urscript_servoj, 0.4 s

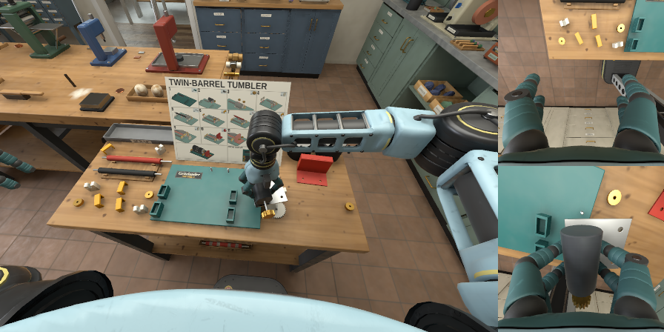R joints 91 20 -99 107 -92 82 -20, 385 -6 112, 0 -1 -100, 29 -96 1, 36, tips 19 -26 130, 19 27 131, -19 27 131, -19 -26 130. L joints 44 129 -42 110 -62 89 -97, 277 527 292, 0 0 -100, 0 -100 0, 112, tips 19 66 131, 19 -66 131, -19 -66 131, -19 66 131. Torso joints 771. Base. Camera 126 8 582, 58 4 -81, 8 -100 0
servoj([1.5887, 0.3505, -1.7289, 1.8658, -1.6064, 1.4300, -0.3451]) # right
rq_move(172) # right
set_thumb([0.019, -0.026, 0.130]) # right
set_index([0.019, 0.027, 0.131]) # right
set_middle([-0.019, 0.027, 0.131]) # right
set_ring([-0.019, -0.026, 0.130]) # right
servoj([0.7669, 2.2499, -0.7348, 1.9214, -1.0790, 1.5461, -1.6991]) # left
rq_move(0) # left
set_thumb([0.019, 0.066, 0.131]) # left
set_index([0.019, -0.066, 0.131]) # left
set_middle([-0.019, -0.066, 0.131]) # left
set_ring([-0.019, 0.066, 0.131]) # left
set_torso([0.771])
set_base([0.000, 0.000, 0.0000])

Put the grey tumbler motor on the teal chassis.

servoj([1.5769, 0.1345, -1.7111, 1.6521, -1.5883, 1.4433, -0.9198]) # right
rq_move(206) # right
set_thumb([0.019, 0.003, 0.118]) # right
set_index([0.019, -0.019, 0.104]) # right
set_middle([-0.019, -0.019, 0.104]) # right
set_ring([-0.019, 0.017, 0.106]) # right
servoj([0.7685, 2.2510, -0.7361, 1.9225, -1.0779, 1.5459, -1.6995]) # left
set_base([0.000, 0.000, -0.0002])
